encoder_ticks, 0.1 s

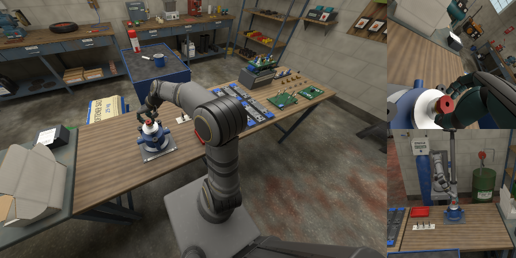R joints 10 12 19 102 30 44 -62, 495 135 184, -1 -1 -100, 62 78 -1, 38, tips 13 14 105, 20 65 105, 6 64 105. Torso joints 513. Base. Camera 7 125 659, 56 -28 -78, -45 -89 0
2160,2185,2259,3203,2395,2550,1342,38,13,14,105,20,65,105,6,64,105,513,0,0,2048

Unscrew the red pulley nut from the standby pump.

2047,2106,2204,3296,2155,2381,1860,38,14,14,105,20,65,105,6,64,105,513,0,0,2048
